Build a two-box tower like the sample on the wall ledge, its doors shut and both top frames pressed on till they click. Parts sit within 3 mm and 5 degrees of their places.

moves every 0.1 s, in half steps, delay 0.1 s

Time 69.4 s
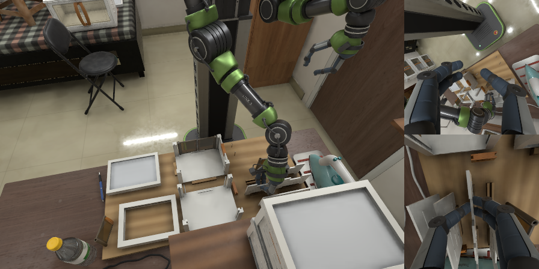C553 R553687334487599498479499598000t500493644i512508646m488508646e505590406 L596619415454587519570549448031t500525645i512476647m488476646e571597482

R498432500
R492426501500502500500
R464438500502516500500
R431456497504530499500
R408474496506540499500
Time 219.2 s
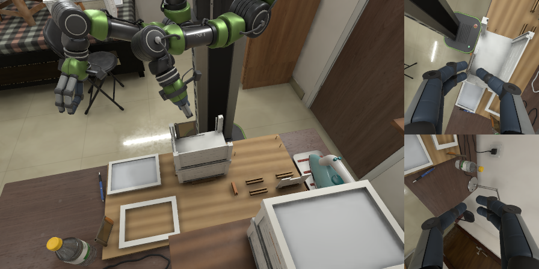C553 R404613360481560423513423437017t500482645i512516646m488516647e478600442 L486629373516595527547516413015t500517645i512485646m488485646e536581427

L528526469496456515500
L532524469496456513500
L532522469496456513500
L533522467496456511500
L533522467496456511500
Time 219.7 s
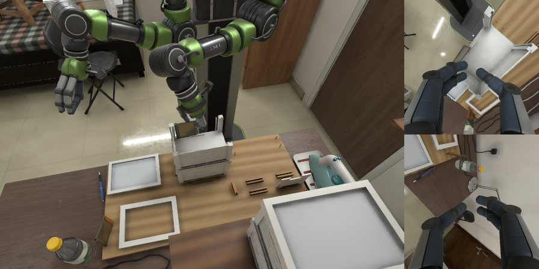C553 R403613360481560422513423437017t500482645i512516646m488516647e478600442 L492634365497596526572521433015t500517645i512485646m488485646e542582424

L535522466496456511500
L538520468496456511500
L540520468495456509500
L540518468497456509500
L542518467497456509500
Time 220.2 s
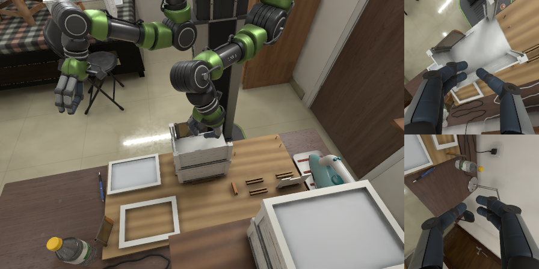C553 R403613360481560423513423437017t500482645i512516646m488516647e478600442 L500639357481596519588525460015t500517645i512485646m488485646e548584421

L543518467497456507500
L546518469495456507500
L546518471495456507500
L548518470497454507500
L550518472497454505500
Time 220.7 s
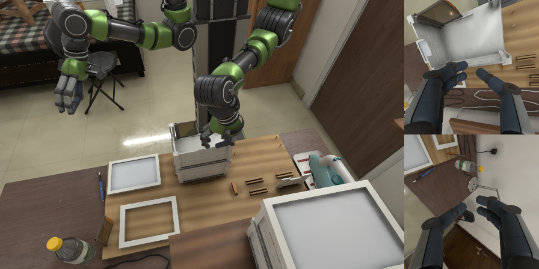C553 R403613360481560423513423437017t500482645i512516646m488516647e478600441 L509644349471595509595530491015t500517645i512485646m488485646e554585419

L552516472497454505500
L555516473496456503500
L557516475498456502500
L557516477498454502500
L559516479498454502500
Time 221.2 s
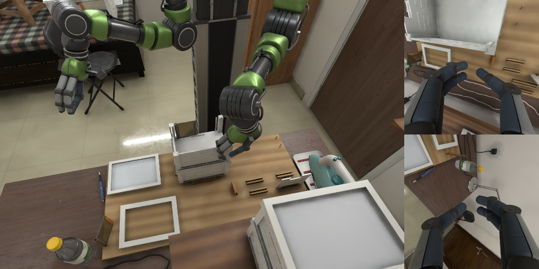C553 R403613360481560423513423437017t500482645i512516646m488516647e478600441 L520648342468595496591532524015t500517645i512485646m488485646e560587418

L559516479498454502500
L562516480498456502500
L562516482498454502500
L565514486500454500500
L565514488500454500500
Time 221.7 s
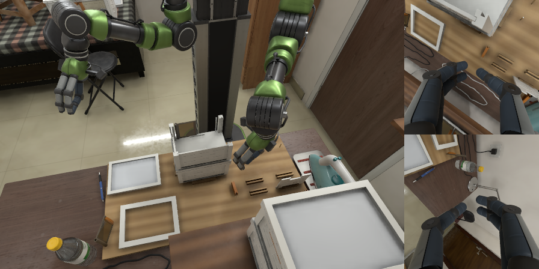C553 R403613360481560423513423437017t500482645i512516646m488516647e478600441 L534652337470594484577534554015t500517645i512485646m488485646e566588418

L565516490500456500500
L568516494500454500500
L568516496502454498500
L568516498502454498500
L569516500502456498500
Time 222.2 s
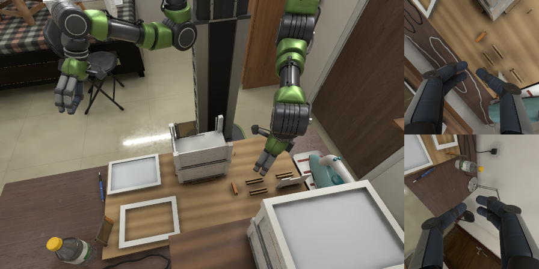C553 R403613360481560422513423437017t500482645i512516646m488516647e478600441 L548655335478594475553533578015t500517645i512485646m488485646e571589419

L569516503502456498500
L570516505504454497500
L570516509504454497500
L571514511504454497500
L569514514506456497500
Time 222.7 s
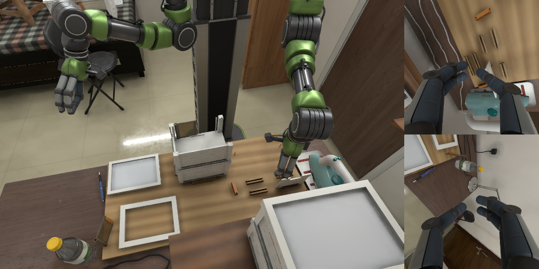C553 R403613360481560423513423437017t500482645i512516646m488516647e478600441 L564659335489595471524531592015t500517645i512485646m488485646e576590420

L567514516506456497500
L568518520506456497500
L566528522506456497500
L562540523506458497500
L547554519506468497500
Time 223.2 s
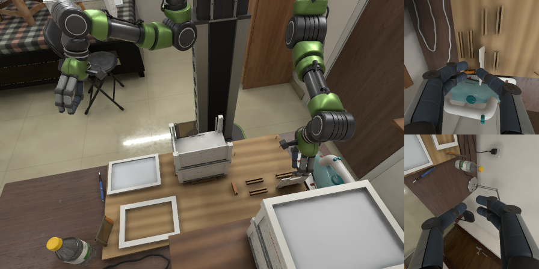C553 R404613360481560422513423437017t500482645i512516646m488516647e478600441 L579664339501596474492526596015t500517645i512485646m488485646e581591422

L530560514504478497500
L515550508
L507534505
L503516504500498500500
hold
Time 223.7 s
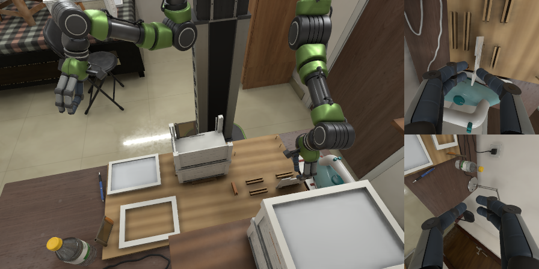C553 R404613360481560423513423437017t500482645i512516646m488516647e478600441 L585675341505597476480524595015t500517645i512485646m488485646e583591420

hold
hold
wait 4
L500518502
L500538502
L500550502
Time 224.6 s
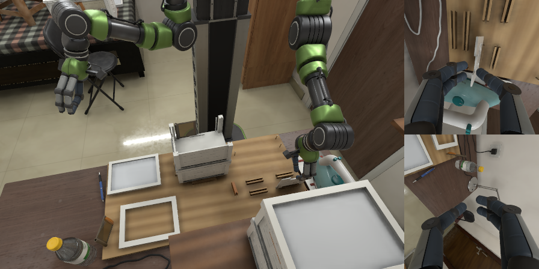C553 R404613360481560423513423437017t500482645i512516646m488516647e478600441 L585676341505597476479524595015t500517645i512485646m488485646e583590419

L498550502500502500500
L500540502
L500528502
L500514502
hold
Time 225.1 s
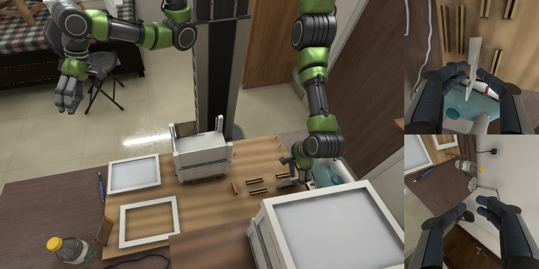C553 R404613360481560423513423437017t500482645i512516646m488516647e478600441 L584686341505597477480524595015t500517645i512485646m488485646e583587414

hold
Lt500497500i500503500m500504500
Lt500496500i500504500
Lt500496500m500504500
Lt500496500i500504500m500505500
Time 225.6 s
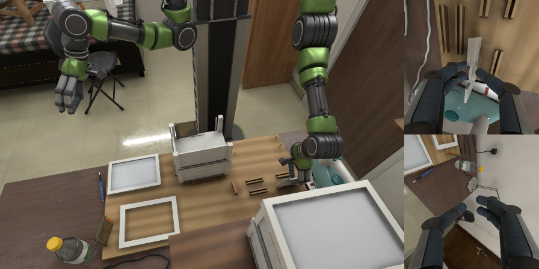C553 R404613360481560422513423437017t500482645i512516646m488516647e478600441 L584687341505597476480524595011t500515645i512486646m488487646e583587413

Lt500496500i500504500
Lt500496500i500504500m500505500
Lt500496500i500504500m500505500
Lt500501500i500504500m500501500
Lt500494497i500504498m500505497
